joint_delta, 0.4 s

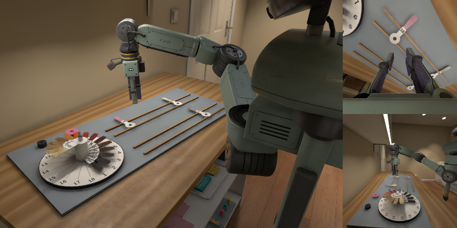R joints 63 112 -76 91 -67 106 -4, 703 -126 133, -6 -4 -100, 59 -81 0, 30. Torso joints 574. Base. Camera 120 564 518, 46 -76 -45, -85 -53 3

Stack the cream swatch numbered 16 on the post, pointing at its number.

R559475445400454489519500
